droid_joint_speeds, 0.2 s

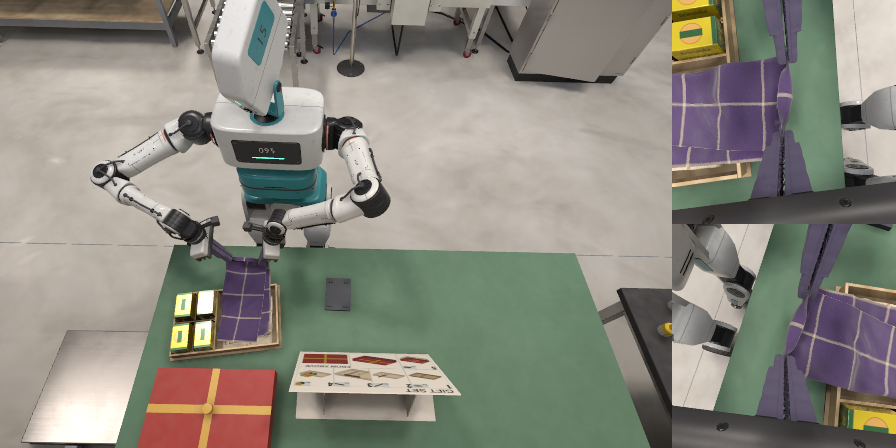R joints 59 61 -71 126 85 -76 -38, 342 -158 890, -5 34 -94, 99 16 0, 3. L joints 105 15 -123 117 -98 39 22, 344 -38 878, 5 -34 -94, -99 -15 0, 3. Torso joints 387. Base. Camera 899 222 2017, -54 0 -84, -4 100 2

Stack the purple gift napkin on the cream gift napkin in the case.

[0.12, -0.08, 0.07, -0.11, 0.13, -0.13, -0.02, 1.00, 0.06, 0.06, 0.07, -0.07, 0.25, 0.05, -0.25, 0.95, 0.000, 0.000, 0.000, 0.00]
